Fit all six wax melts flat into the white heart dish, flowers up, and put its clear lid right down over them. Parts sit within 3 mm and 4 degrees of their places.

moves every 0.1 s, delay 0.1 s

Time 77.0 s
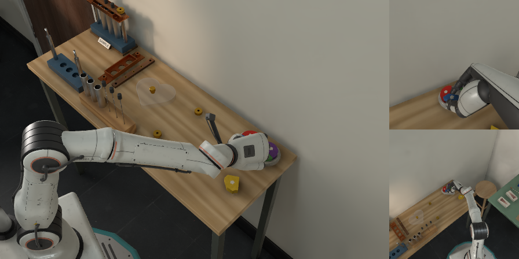C551 R537778460498576565600496507008t522544676i522584678m509563592r486560582l469558575e411694394

R499505499i500497499m499500504r500499503
R499505499t500503499l501499502
R500504499m500500503
R500504500r500500501l500500502
R499504500r500500501
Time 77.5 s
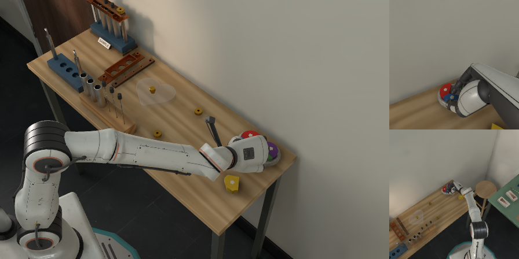C551 R537781460498576565600496507008t522544677i522585678m509562597r486559586l470557578e412695394

hold
R498499499r500499501
hold
hold
hold
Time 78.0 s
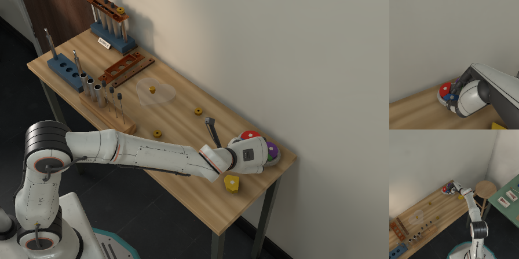C551 R536782460498576565600496507008t522544677i522585678m509562598r486558588l469557580e413695394

Rt500501500i500499500
Rt501500500i500499500
Rt500499500i500501500
Rt500498500i500502500
Rt500498500i500503500
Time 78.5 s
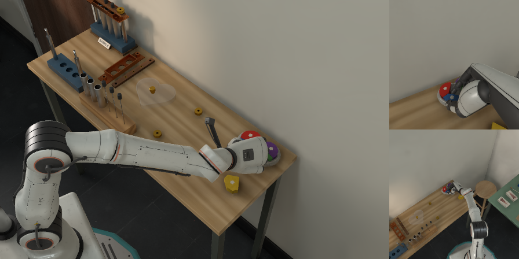C551 R536782460498576565600496507010t522543677i522586679m509562598r486558588l469557580e413695394

Rt500498500
Rt500500499i499503500m500500502r500500502l500499502
Rt500502500m500500503r500500503l500500502
Rl500500502
Rm499500503r500500503l501500502
Rm499500503r500500503
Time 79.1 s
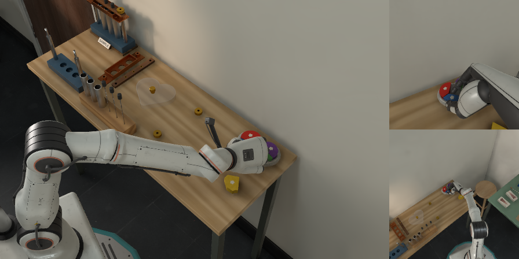C551 R536782460498576565600496507012t522543677i521589679m510563601r486558591l469557582e413695394

Rr500499502
Rm500500502l501499501
R499493500t500495500i500505500r500500501
R499482500t500490500i500510500l500499501
R499475497498503500500t500485500i500515500l500500501
R498477491495508500500t500483500i500517500
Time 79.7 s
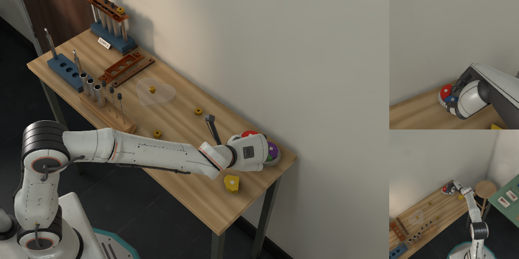C551 R536777460499576565600496506021t522537677i522596679m509563605r486557594l470555584e411694394

R497483488494511500500t500487500i500513500
R496489488493512500500
R496492489493512501500m500499501
R497494489494511501500t500499500
R497496490494511501500
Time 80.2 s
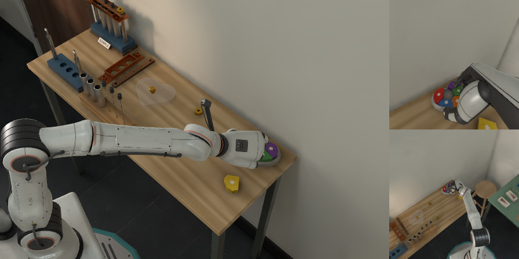C551 R535771453510583555599497486044t522521677i522612679m509562606r486557594l470555585e401691393

R496497491494511501500
R496496491495511501500
R496497490495513502500
R496498490495514502500
R496498490495516502500
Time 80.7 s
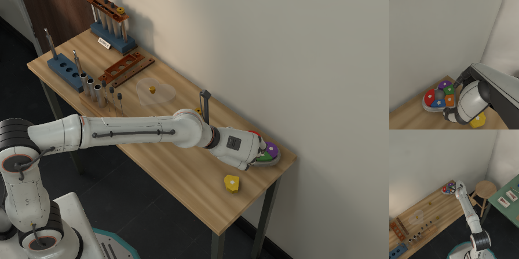C551 R534769448519587546594497466044t522521677i522612679m509562606r486557594l470555585e395691393

R495499489496520502500
R494499489497525502500
R492500488498529502500
R491502488500533500500
R490503488502538497500
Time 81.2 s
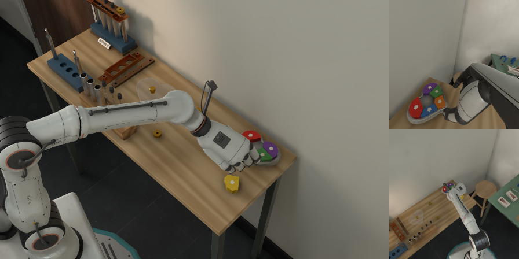C551 R532768441532590531573498431044t522521677i522612679m509562606r486557594l470556585e395691395

R488505489503539494500
R487507490502538491500
R487509490501537489500
R488510490501536489500
R489511490500533489500
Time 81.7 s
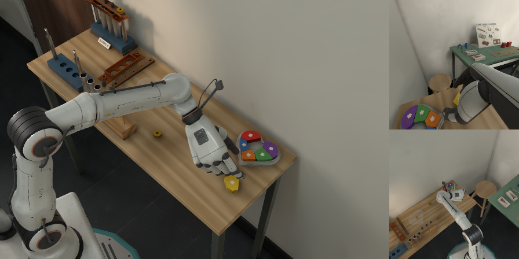C551 R527770433560580500504497400044t522521677i522612679m509562606r486557594l470556585e404693404

R490510491498528490500
R491510492497524492500
R493511494497519494500
R495514495498513496500
R497514497499508498500
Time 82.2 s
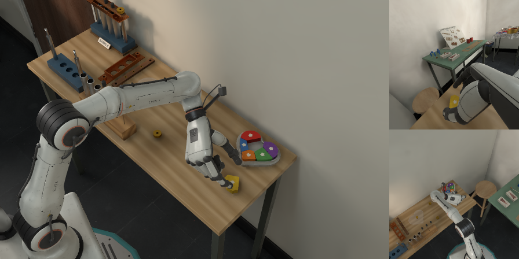C551 R523775428566569470461498408044t522521677i522612679m509562606r486557594l470556585e416700416

R498508498
hold
hold
hold
hold
R499508499t500505500i500496500
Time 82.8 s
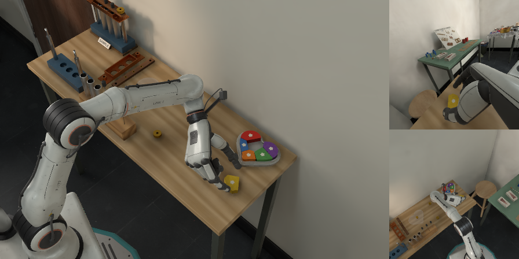C551 R523778427565568466456498410044t522521677i522612679m509562606r486557594l470556585e419702418

R498516499t500506500i500495500
R498517499i500494500
R498512500t500505500i500494500
R498506500t500504500i500493500
R499501499t500504500i500493500
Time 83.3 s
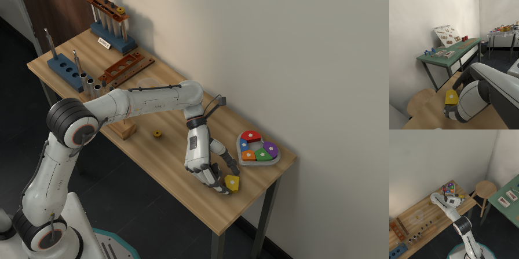C551 R522785427565568466456497410034t522528677i522604679m509561606r486557594l470556585e420703419

Rt499505500i499493500
Rt499505500i499493500
Rt500501500i500497499
Rt501503499i501494498m500500499r500500499l500500499
Rt501508498i501491497m500499495r500500496l501500496
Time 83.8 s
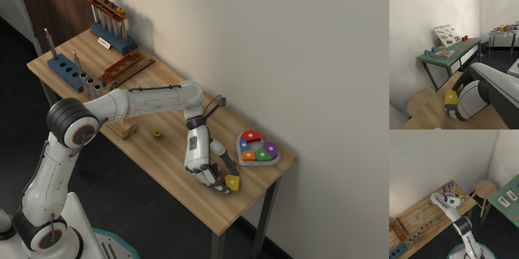C551 R522785427565568466456498410027t521531677i521599679m509561606r486557594l470556585e420703419

Ri501492498l501501496
R500497499m500500495r500500496l501501496
R500489500500498501500m500500495r500500496l501501496
R502480500501495502500r500500496
R506474501502488504500m500500496r500501496l500501497
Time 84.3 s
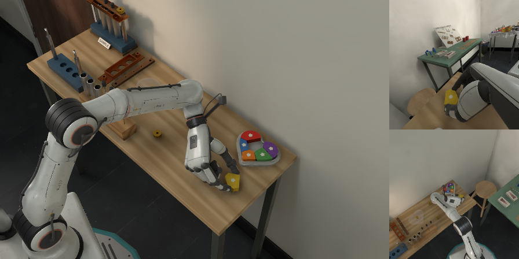C551 R522782427565569468458497409027t522531676i522597678m509561598r486557588l470557579e419703419

R510473503503480507500m500500496r500501496l500501497
R513470504503472509500
R515469505502468511500m500500496r499501496l500501497
R516468507500465510500
R516469508499464509500m500501497r499501497l500501498
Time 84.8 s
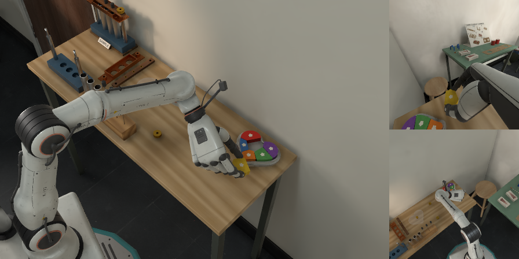C551 R529767432560580500504497400027t522531676i522597678m509561592r486558582l470558574e407694406

R515472509499463507500
R516475510499462504500m500502498r500502498l500501499
R516482511499463502500
R516488512500465500500
R514494512502470498500
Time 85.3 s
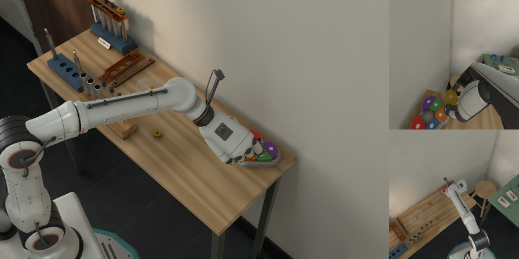C551 R537756439538587532567498426028t522531676i522597678m509563589r486560580l469560572e396691395

R512499510503475497500
R510504510503479497500
R508507509504483497500
R507509509505485497500
R506512509506487498500
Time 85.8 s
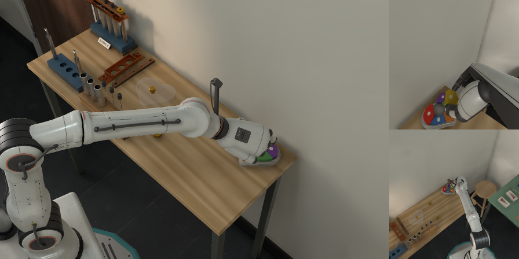C551 R542757446525584548590498457028t522531676i522597678m509563589r486560580l469560572e397691393

R505514509506488498500
R504515509506490498500
R503516509507492498500
R502517510508493498500
R502518510508493498500
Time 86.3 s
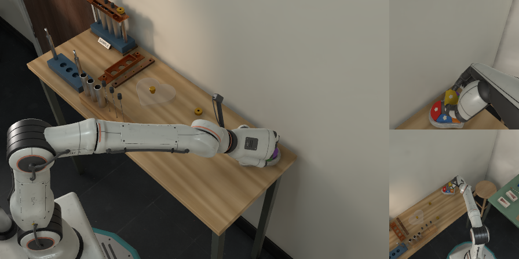C551 R544765453515577561598497479028t522531676i522597678m509563589r486560580l469560572e404692394

R502517509507494499500
R501517508507496500500
R501516508506497499500
R501515505504497499500
R500513503503498500500
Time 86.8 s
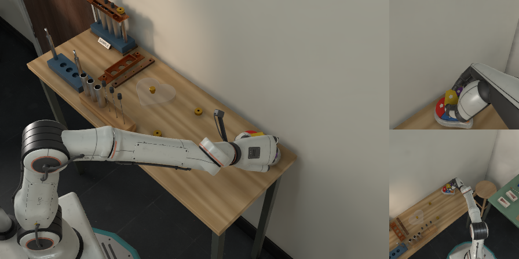C551 R545774458510570571599497488028t522531676i522597678m509563589r486560580l469560572e411694394

R499508501
R499502500
hold
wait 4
Rt500506499i500494499m500501500
R499501500t500505499i500495499m500500501r500500501l501499501
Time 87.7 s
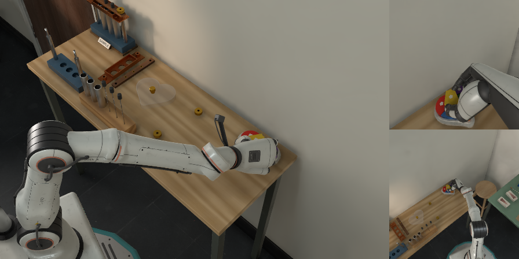C551 R545777459509569572599498489028t522531676i522597678m509563589r486560580l469560572e414695395

R499502500500499500500i500496500m500500503r500500502l501499502
R499503499t500504500m500499504r500499503l501498503
R500503499i501496500m500499504r500499504l501499503
R499504500t500503500i501496499m500499504l501499503
R499503500m500500504r500499503l501499503
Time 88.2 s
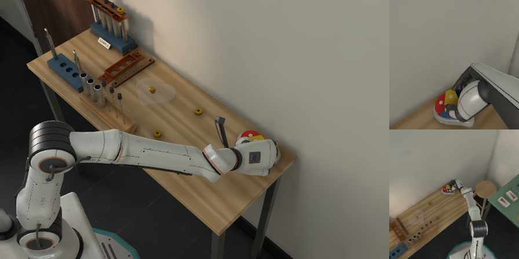C551 R546779459509569572599498490028t521531677i521598678m509562594r486559584l469558576e415695395

Rm500500503
Rm500500502r500499502
Rm500500502l500500501
Rl500500501
Rt499502500i500498500m500500501
Rt500501500i500499500m500500499l501500500
Rt500499500i500501500r500500499l500500499
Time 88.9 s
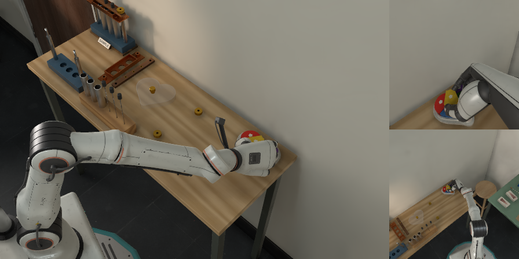C551 R545779459509568572599498490028t523531677i522599678m509562598r486558587l469557579e415695395

Rt500498500i500501500
Rt499497500i500502500
Rt499497500i500502500
Rt499497500l501500500
Rt499497500
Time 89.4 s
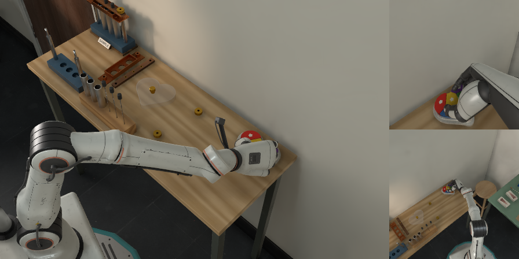C551 R545779459509569572599498490032t523529677i522601678m509562597r486558586l469557578e415695395

Rt499497500
hold
Rt498497500
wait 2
R499488500t498496500i500502500
R497477501t498496500
R487474509502497499500t499500500i500503500m500500502r500500502l500500502
R474482519504495499500t500503500m500500505r500500503
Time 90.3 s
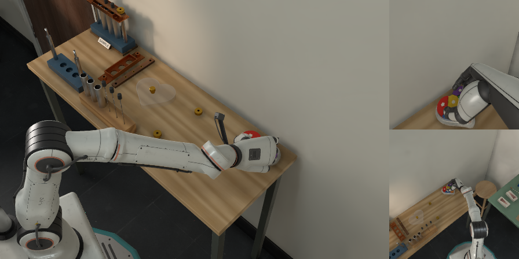C551 R544773460508568573600498490038t521523677i521603678m509562597r486558586l470557578e413695395

R463489527505493499500t500504500m500500506r500499506l500500502
R456494533506491500500m499500505r500499504l500500502
R453496534505489500500m499500503l500500502
R451496535505489500500m500500502r499500502l500500502
R451497535504489500500l501500502
